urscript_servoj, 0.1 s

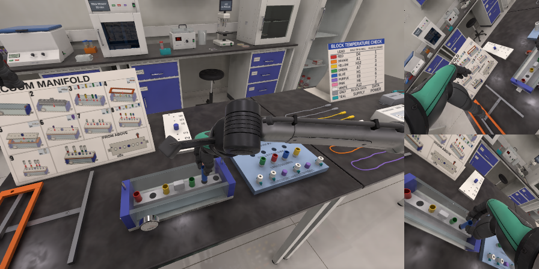R joints 102 34 -90 121 57 -74 71, 458 29 924, 0 3 -100, 92 38 1, 8, tips 15 34 125, 24 58 126, 6 57 125, -10 42 58, -22 41 52. L joints 116 93 -56 124 98 -100 32, 367 352 1156, 0 0 -100, -100 0 0, 96, tips 15 12 123, 21 -106 124, 4 -106 125, -13 -107 122, -28 -104 102. Torso joints 196. Base. Head 5 27. Camera 173 8 1255, 78 7 -62, 8 -100 -1
servoj([1.7820, 0.5848, -1.5715, 2.1107, 0.9929, -1.2898, 1.2318]) # right
rq_move(233) # right
set_thumb([0.015, 0.034, 0.125]) # right
set_index([0.024, 0.058, 0.126]) # right
set_middle([0.006, 0.057, 0.125]) # right
set_ring([-0.010, 0.042, 0.058]) # right
set_little([-0.022, 0.041, 0.052]) # right
servoj([2.0280, 1.6169, -0.9727, 2.1630, 1.7112, -1.7426, 0.5658]) # left
rq_move(0) # left
set_thumb([0.015, 0.012, 0.123]) # left
set_index([0.021, -0.106, 0.124]) # left
set_middle([0.004, -0.106, 0.125]) # left
set_ring([-0.013, -0.107, 0.122]) # left
set_little([-0.028, -0.104, 0.102]) # left
set_torso([0.196])
set_base([0.000, 0.000, 0.0000])
set_head([0.0809, 0.4785])

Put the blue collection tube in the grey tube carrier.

servoj([1.7619, 0.5954, -1.5786, 2.1177, 0.9666, -1.2667, 1.2426]) # right
rq_move(255) # right
set_thumb([0.016, 0.043, 0.122]) # right
set_index([0.023, 0.053, 0.124]) # right
set_middle([0.006, 0.054, 0.124]) # right
servoj([2.0277, 1.6183, -0.9730, 2.1625, 1.7115, -1.7418, 0.5645]) # left
